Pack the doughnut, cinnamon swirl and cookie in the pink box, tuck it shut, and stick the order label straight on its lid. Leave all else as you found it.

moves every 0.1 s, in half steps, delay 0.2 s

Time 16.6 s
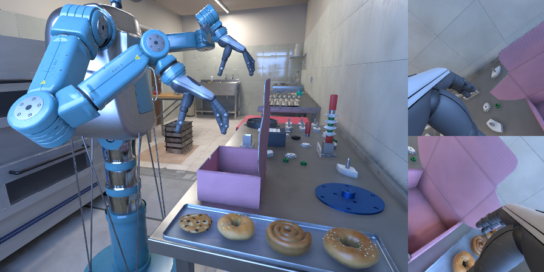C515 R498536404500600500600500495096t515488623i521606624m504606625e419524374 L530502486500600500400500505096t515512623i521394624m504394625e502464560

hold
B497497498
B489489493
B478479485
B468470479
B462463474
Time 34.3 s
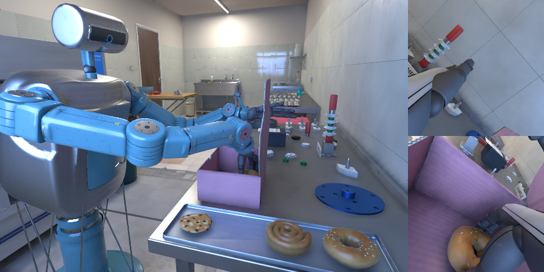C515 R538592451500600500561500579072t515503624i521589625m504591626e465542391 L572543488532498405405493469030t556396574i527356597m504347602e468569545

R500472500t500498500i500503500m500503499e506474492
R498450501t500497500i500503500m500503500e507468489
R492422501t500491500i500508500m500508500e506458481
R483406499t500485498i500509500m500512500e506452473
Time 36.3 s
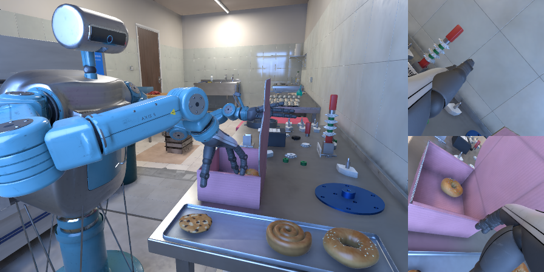C515 R510565387502600501581498558096t515488623i521602625m504605625e432529330 L572543488532498405405493469030t556396574i527356597m504347602e468569545

R549522420501518502500
R578528444498516501500
R597528467497512499500
R602524484499510498500e573502553
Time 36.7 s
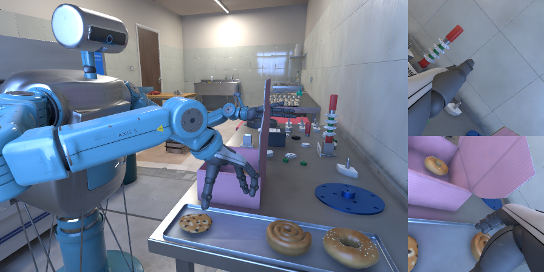C515 R518570370501600501588498548096t515488623i521602625m504605625e431531330 L572543488532498405405493469030t556396574i527356597m504347602e468569545

R601516500499508498500
R596508510
R583506514
R566502516
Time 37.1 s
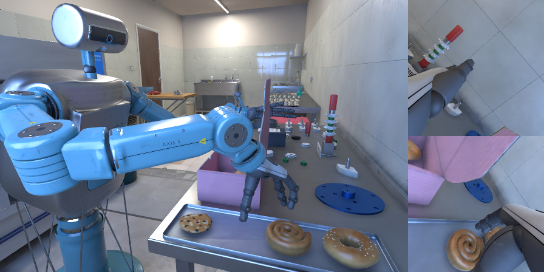C515 R539574368502600501590498543096t515488623i521602625m504605625e447531343 L572543488532498405405493469030t556396574i527356597m504347602e468569545

R537498511
R515498506
hold
hold
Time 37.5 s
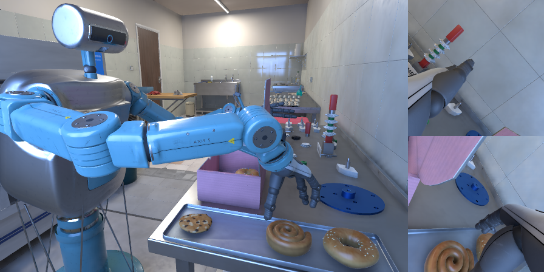C515 R547574370502600501590498543096t515488623i521602625m504606625e455530353 L572543488532498405405493469030t556396574i527356597m504347602e468569545

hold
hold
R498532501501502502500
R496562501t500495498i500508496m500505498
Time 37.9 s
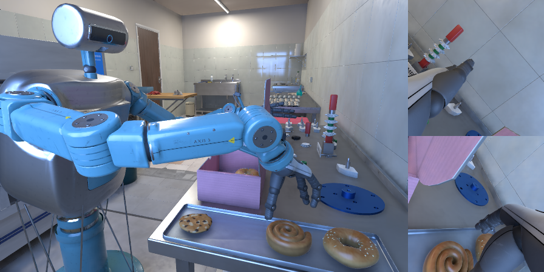C515 R548574370502600501590498543096t515488623i521602625m504606625e455530353 L572543488532498405405493469030t556396574i527356597m504347602e468569545

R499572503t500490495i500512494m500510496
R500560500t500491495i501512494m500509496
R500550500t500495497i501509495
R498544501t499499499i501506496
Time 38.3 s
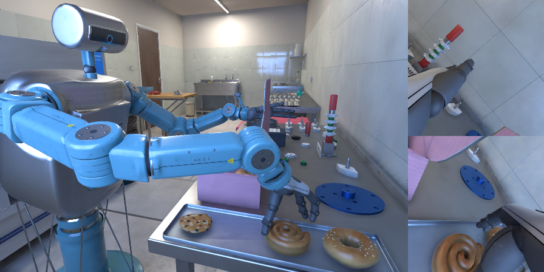C515 R547587371501600501590498543096t515480619i521609623m504614622e455537354 L572543488532498405405493469030t556396574i527356597m504347602e468569545

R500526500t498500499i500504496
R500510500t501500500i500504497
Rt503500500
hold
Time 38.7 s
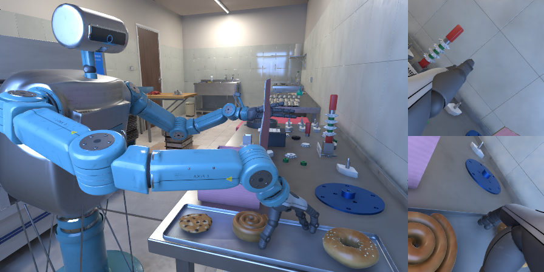C515 R547593370501600501591498543096t514479618i521613620m504615621e454540355 L572543488532498405405493469030t556396574i527356597m504347602e468569545

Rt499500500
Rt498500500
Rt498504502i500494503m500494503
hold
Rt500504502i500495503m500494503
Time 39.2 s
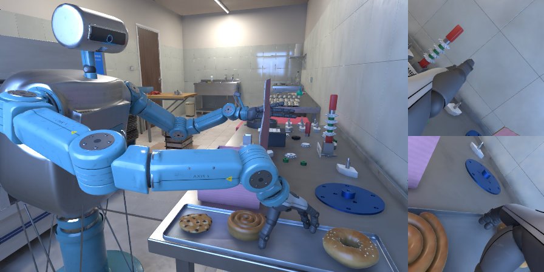C515 R547593371501600501590498543096t515479618i521614620m504614621e454540355 L572543488532498405405493469030t556396574i527356597m504347602e468569545

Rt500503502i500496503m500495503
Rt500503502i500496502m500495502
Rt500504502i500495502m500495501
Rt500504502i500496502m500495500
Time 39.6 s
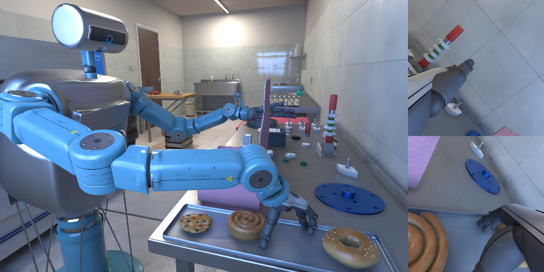C515 R547592371502600501590498543096t515484621i521607623m504607625e454540355 L572543488532498405405493469030t556396574i527356597m504347602e468569545

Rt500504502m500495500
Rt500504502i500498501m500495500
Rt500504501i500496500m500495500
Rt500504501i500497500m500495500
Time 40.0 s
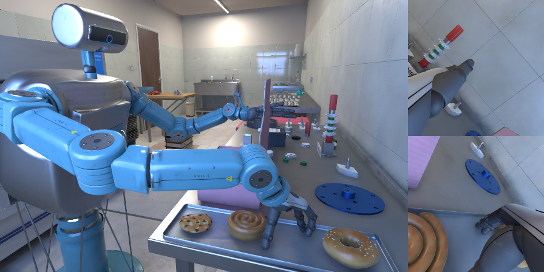C515 R547592370502600501591498543096t515488623i521602625m504601625e454540355 L572543488532498405405493469030t556396574i527356597m504347602e468569545

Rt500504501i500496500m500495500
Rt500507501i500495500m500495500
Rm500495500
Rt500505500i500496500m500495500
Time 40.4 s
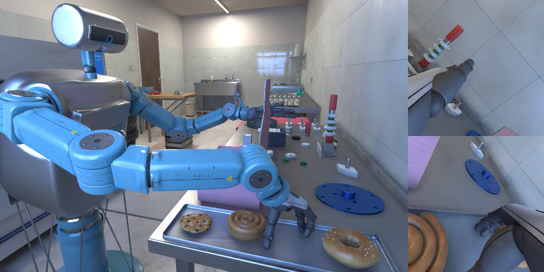C515 R547592370502600501591498543088t515493624i521597626m504595625e454540355 L572543488532498405405493469030t556396574i527356597m504347602e468569545

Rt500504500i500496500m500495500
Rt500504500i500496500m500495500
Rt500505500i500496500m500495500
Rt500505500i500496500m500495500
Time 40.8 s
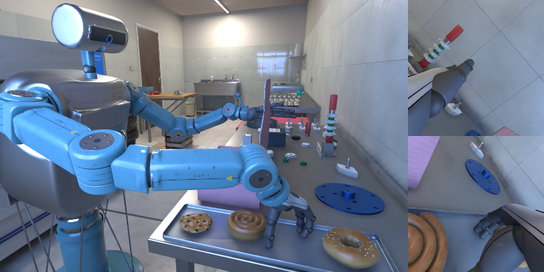C515 R547592370501600501591498542077t515498624i521591626m504589625e454540355 L572543488532498405405493469030t556396574i527356597m504347602e468569545

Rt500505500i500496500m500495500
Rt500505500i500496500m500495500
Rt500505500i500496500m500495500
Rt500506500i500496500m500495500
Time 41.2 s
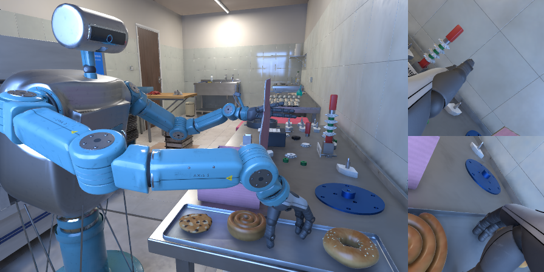C515 R547592370501600501591499543068t515502624i521587626m504583625e454540355 L572543488532498405405493469030t556396574i527356597m504347602e468569545

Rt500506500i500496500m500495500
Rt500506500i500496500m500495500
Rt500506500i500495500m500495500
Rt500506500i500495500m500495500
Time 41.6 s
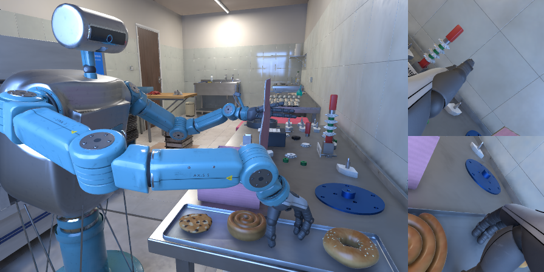C515 R547592370501600501591499543058t515506624i521582626m504577625e455540355 L572543488532498405405493469030t556396574i527356597m504347602e468569545

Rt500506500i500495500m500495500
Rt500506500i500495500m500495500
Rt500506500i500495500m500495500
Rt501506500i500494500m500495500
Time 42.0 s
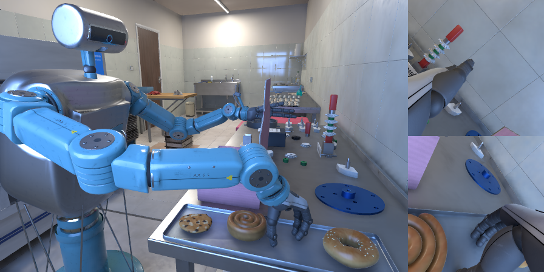C515 R547592370501600501591499543047t515511624i521576626m504571625e455540355 L571543488532498405405493469030t556396574i527356597m504347602e468569545

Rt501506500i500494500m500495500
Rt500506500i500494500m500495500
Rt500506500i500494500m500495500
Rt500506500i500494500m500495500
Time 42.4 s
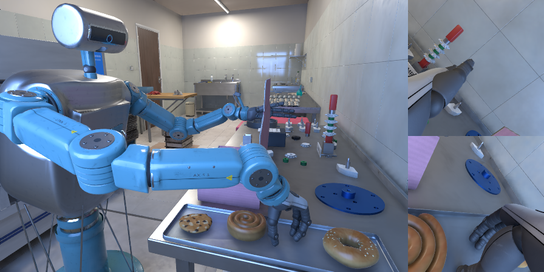C515 R547592370501600501590499543036t515516624i521569626m504565625e455540355 L571543488532498405405493469030t556396574i527356597m504347602e468569545

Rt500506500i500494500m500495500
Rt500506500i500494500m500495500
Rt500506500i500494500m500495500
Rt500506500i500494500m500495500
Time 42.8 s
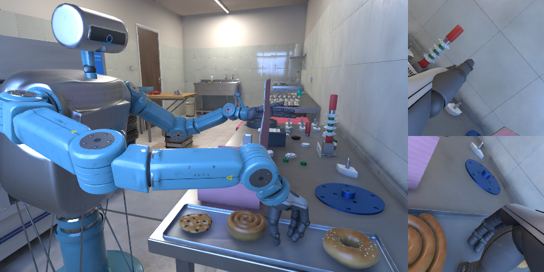C515 R547592371501600501590499543025t515521624i521562626m504558625e455540355 L571543488532498405405493469030t556396574i527356597m504347602e468569545

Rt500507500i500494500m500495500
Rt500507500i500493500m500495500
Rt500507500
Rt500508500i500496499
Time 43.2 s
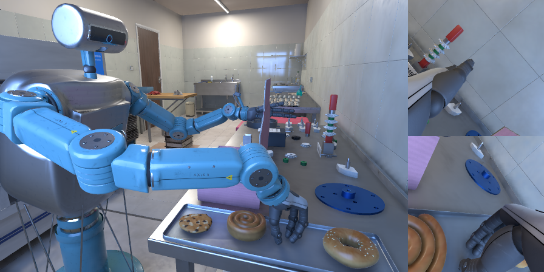C515 R547592371501600501590499543012t515526625i521555626m504552625e455540355 L571543488532498405405493469030t556396574i527356597m504347602e468569545

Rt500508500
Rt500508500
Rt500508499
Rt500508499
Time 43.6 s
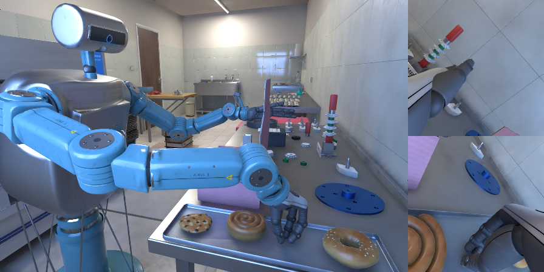C515 R547592371501600501590498543002t515533625i521550625m504551625e455540355 L571543488532498405405493469030t556396574i527356597m504347602e468569545

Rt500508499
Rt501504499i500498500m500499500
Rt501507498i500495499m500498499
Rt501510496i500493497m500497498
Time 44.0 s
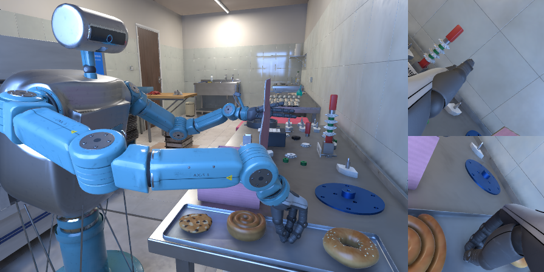C515 R547592371501600501590498543000t515540625i521551626m504550625e455540355 L571543488532498405405493469030t556396574i527356597m504347602e468569545

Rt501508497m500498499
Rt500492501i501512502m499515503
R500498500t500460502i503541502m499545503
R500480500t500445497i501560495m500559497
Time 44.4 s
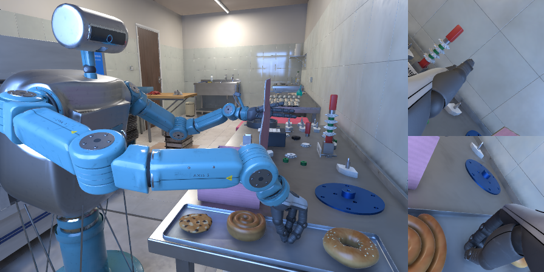C515 R547592371501600501590498543000t515541624i522552625m504551625e454540355 L572543488532498405405493469030t556396574i527356597m504347602e468569545

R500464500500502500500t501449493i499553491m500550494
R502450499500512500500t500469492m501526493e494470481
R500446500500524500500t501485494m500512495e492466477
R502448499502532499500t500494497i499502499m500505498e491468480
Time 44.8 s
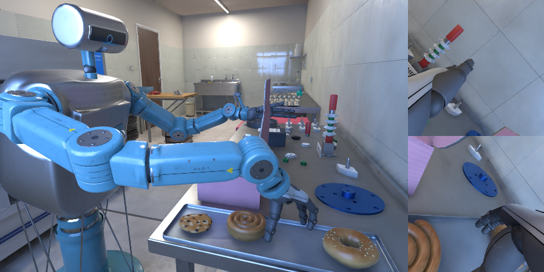C515 R547586371502600501592498539096t515484621i522612620m504611622e454536353 L572543488532498405405493469030t556396574i527356597m504347602e468569545

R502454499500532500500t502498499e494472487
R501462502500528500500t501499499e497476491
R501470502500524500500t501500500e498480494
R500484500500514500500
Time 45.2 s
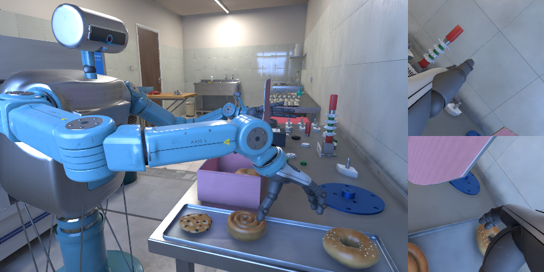C515 R547576371502600500598498519096t517479618i521614619m504615620e453530349 L572543488532498405405493469030t556396574i527356597m504347602e468569545

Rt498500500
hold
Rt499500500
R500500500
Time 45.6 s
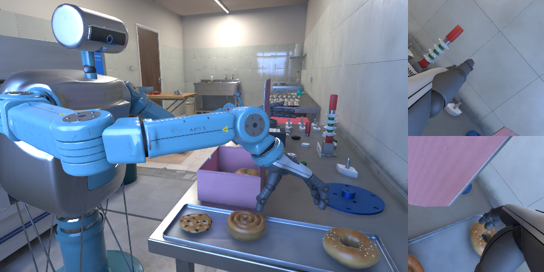C515 R547574371502600500599498512096t516479618i521614619m504616620e453529349 L572543488532498405405493469030t556396574i527356597m504347602e468569545

R491500503
R473500507
R453500512
R440500516500498500500
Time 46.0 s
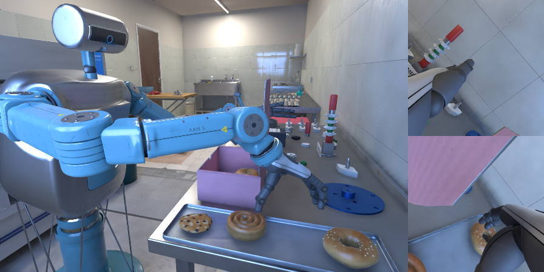C515 R545574371502600500599498513096t515479618i521614619m504616620e451529347 L572543488532498405405493469030t556396574i527356597m504347602e468569545

R432500519
R431500519
R436500517501498502500
R444500515e468494473
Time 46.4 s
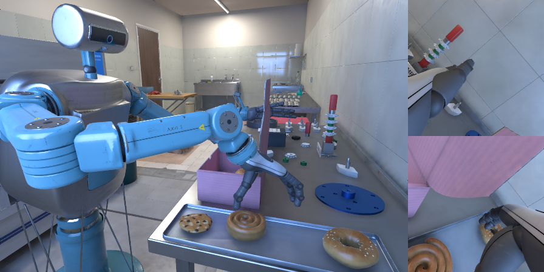C515 R532574375503600500599497513096t515479618i521614619m504616620e442529338 L572543488532498405405493469030t556396574i527356597m504347602e468569545

R461500511
R483500506502498499500
hold
hold
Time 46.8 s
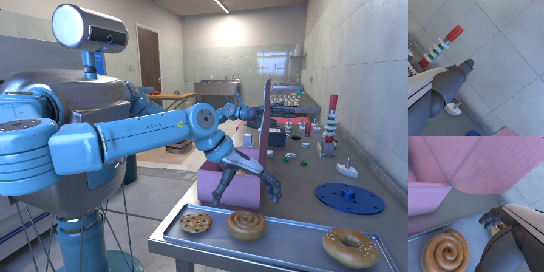C515 R523574377503600500599497515096t515479618i521614619m504616620e437529334 L572543488532498405405493469030t556396574i527356597m504347602e468569545

hold
R507530515499502503500
R513560527499504503500
R513570525
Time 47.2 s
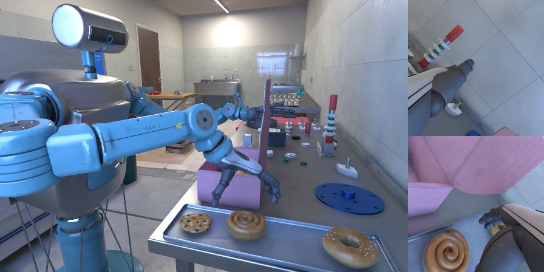C515 R524576378502600501599498514096t515479618i521614619m504616620e438530334 L571543488532498405405493469030t556396574i527356597m504347602e468569545

R507560515
R502552506
R501546502
R500528500
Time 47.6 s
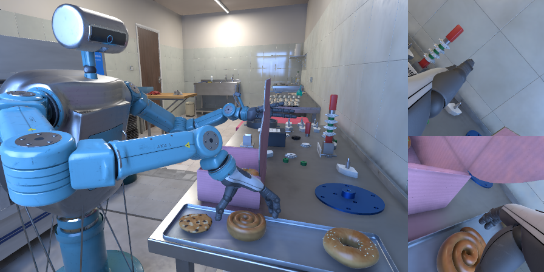C515 R525589382501600500599499513096t515479618i521614619m504616620e440536337 L572543488532498405405493469030t556396574i527356597m504347602e468569545

hold
R500502500
hold
hold
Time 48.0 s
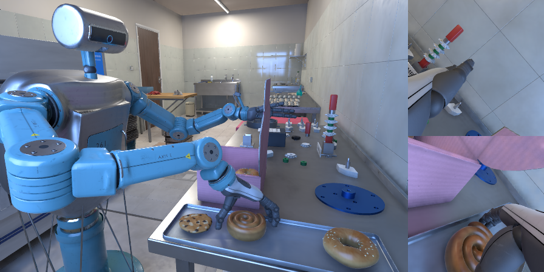C515 R526592382501600500599499513096t515479618i521614619m504616620e440538338 L572543488532498405405493469030t556396574i527356597m504347602e468569545

Rt500504502i500495503m500494503
hold
Ri500495503m500495503
Rt500504503i500495503m500495503
Ri500495502m500495502
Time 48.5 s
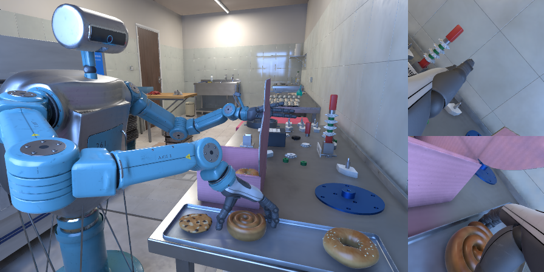C515 R526593382501600500599499513096t515482620i521610622m504611623e440538338 L572543488532498405405493469030t556396574i527356597m504347602e468569545

Rt500505502i500494502m500495501
Rt500502501i500495502m500495501
Ri500502499m500494500
Ri500503499
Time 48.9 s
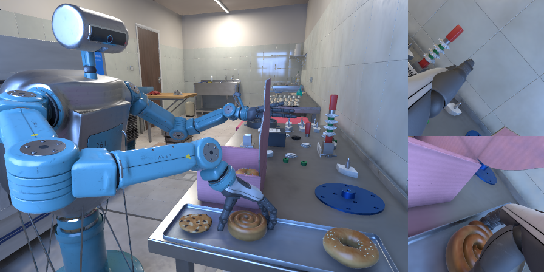C515 R526593382501600500599499513096t515486622i521605624m504605625e440538338 L572543488532498405405493469030t556396574i527356597m504347602e468569545

Rm500495500
Rm500495500
Rt500505502i500498501m500499500
Rt500510503i500495502m500499500
Rt500514504i500493502m500498500
Rt500512503m500496500
Rt500510503
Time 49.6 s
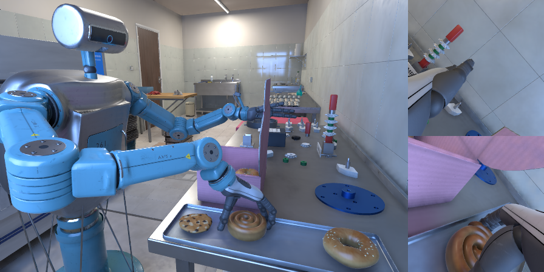C515 R525592382501600500599499513096t515488623i521603625m504600625e440538338 L572543488532498405405493469030t556396574i527356597m504347602e468569545

R500500500m500495501
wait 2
R500498500
R500496500
R500490500e501488497
R500484500
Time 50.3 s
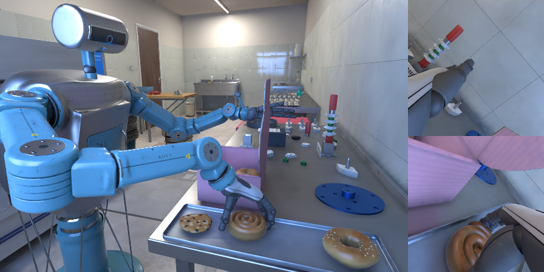C515 R525592382501600500599499513096t515488623i521603625m504599626e440538338 L572543488532498405405493469030t556396574i527356597m504347602e468569545

R500470500
R496458495
R484440478
R466430463t499507502
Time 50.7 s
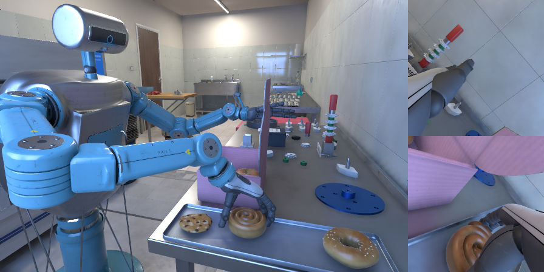C515 R525588382501600500599498513096t515488623i521603625m504599626e440534337 L572543488532498405405493469030t556396574i527356597m504347602e468569545

R449426469500498500500
R441426493500492500500
R444436534500488500500
R455450568500484500500e503474501
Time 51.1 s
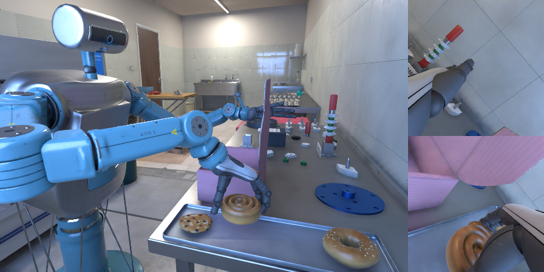C515 R517574376502600500599498514096t515488623i521603625m504599626e432528330 L572543488532498405405493469030t556396574i527356597m504347602e468569545

R478464592500482500500e532478521
R502472601500482500500e555484538
R524480602501482502500e568490551
R538484599501482502500e571492560
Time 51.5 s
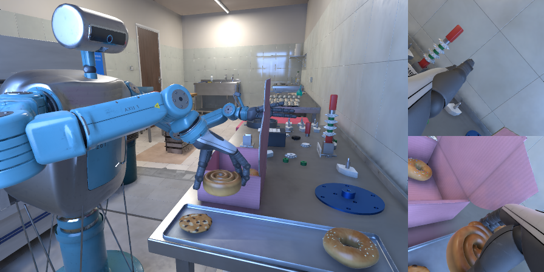C515 R510564391503600500597497526096t515488623i521603625m504599626e437524333 L571543488532498405405493469030t556396574i527356597m504347602e468569545

R544490599500482500500e569494567
R548496598499482498500e564496571
R548506593501484497500
R546522586502486499500
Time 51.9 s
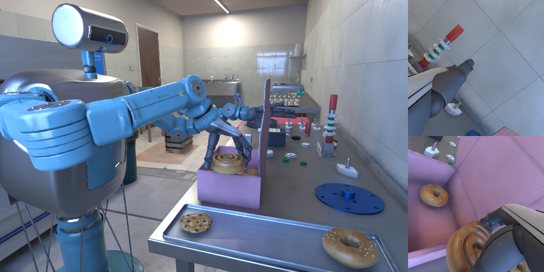C515 R518561412502600500592498538096t515488623i521603625m504599626e451523347 L572543488532498405405493469030t556396574i527356597m504347602e468569545

R533552561502490499500
R521580531499494498500
R508598506
R503598497e494546500
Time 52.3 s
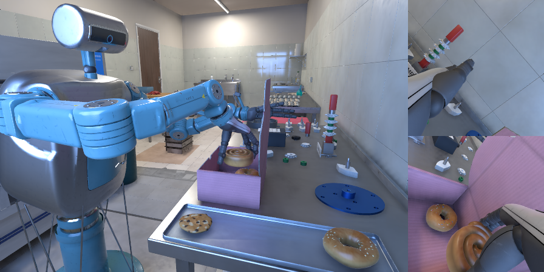C515 R526568427502600501589498546096t515488623i521603625m504599626e459528359 L572543488532498405405493469030t556396574i527356597m504347602e468569545

R501584496e493538498
R499566498e494534500
R499548498e496524501
R500530500
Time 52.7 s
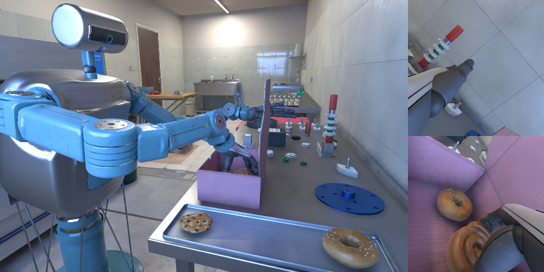C515 R527587427502600501588498547096t515488623i521603625m504599626e458537359 L572543488532498405405493469030t556396574i527356597m504347602e468569545

R500514500500498500500
hold
Rt501507502
hold
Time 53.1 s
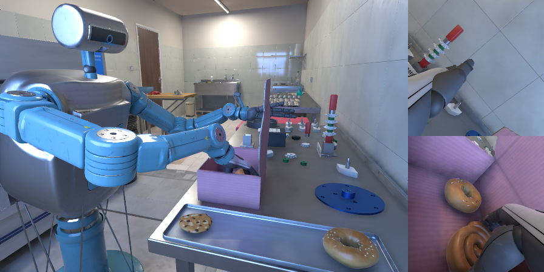C515 R527592427502600501588498547096t515488623i521603625m504599626e458539359 L571543488532498405405493469030t556396574i527356597m504347602e468569545

hold
Rt500503501i500498501m500498500
R499500498t499500500i500501500m500501500
Rt500499500
R500494500t500499499i500501500m500502500
R500474500t500498499i500501500m500502500
R500450500t500497498i500502499m500503500
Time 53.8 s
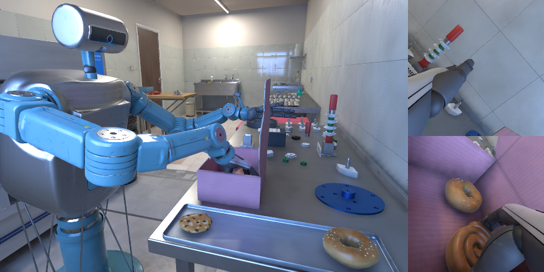C515 R527592427502600500588498547096t515486622i521605625m504600626e457539359 L572543488532498405405493469030t556396574i527356597m504347602e468569545

R497424499t500494496i500507496m500510497
R495408497t500496498i500506497
R490398495t500499500e500446487
R484402489e494444483
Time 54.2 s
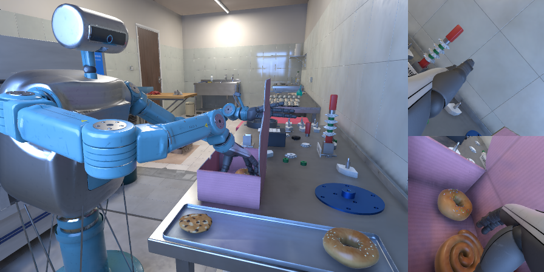C515 R526578426502600501588498547096t515482619i521610622m504609624e458532358 L572543488532498405405493469030t556396574i527356597m504347602e468569545

R467424465500496500500
R450452441501492502500
R440480423501490502500
R436494418499490503500
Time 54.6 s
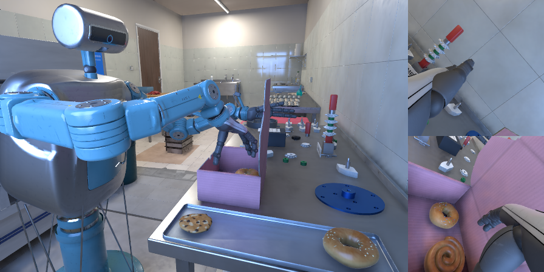C515 R520562420502600501587497550096t515482621i521611621m504611623e453524350 L571543488532498405405493469030t556396574i527356597m504347602e468569545

R434502417499490503500
R434504417499490503500e422500431
R435510419499490503500
R441520425499490503500
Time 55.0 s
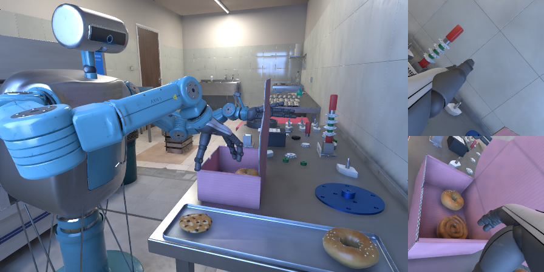C515 R506561402502600500583498556096t515482621i521611621m504611623e438525334 L572543488532498405405493469030t556396574i527356597m504347602e468569545

R452544440
R464566455501496502500
R476570474
R487558486
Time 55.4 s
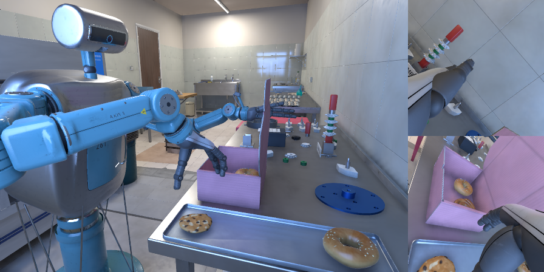C515 R496570390501600500580499560096t515482621i521611621m504611623e424528326 L572543488532498405405493469030t556396574i527356597m504347602e468569545

R496534495
R499512498
hold
hold
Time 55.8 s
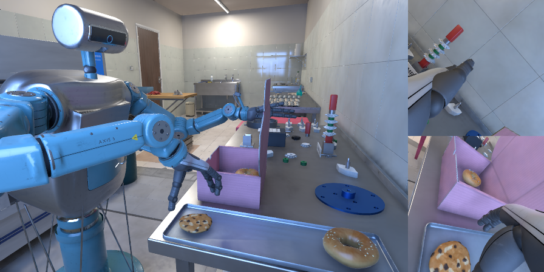C515 R494578388501600501580499560096t515482621i521611621m504611623e421531325 L572543488532498405405493469030t556396574i527356597m504347602e468569545

R502526499498500501500t500507503i500494503m500495503
R502552499
R499558498i500494503m500495502e501516504
R499548498500498500500i500498501m500499500e498510501
R500538500t500506502i500496501m500498500
